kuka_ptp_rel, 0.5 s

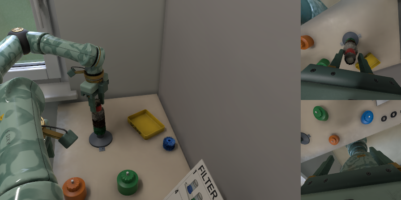R joints 113 3 -80 113 -109 114 -105, 281 47 301, 0 0 -100, 0 -100 0, 110. L joints 46 90 -39 120 126 -110 -143, 358 438 187, 0 0 -100, 48 88 0, 45. Torso joints 334. Base. Camera 478 -309 786, 9 79 -61, 100 -8 5

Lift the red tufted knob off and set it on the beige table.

L: PTP_REL {A1 -0.09, A2 0.28, A3 -0.09, A4 -0.22, A5 -0.07, A6 0.37, A7 -0.59}
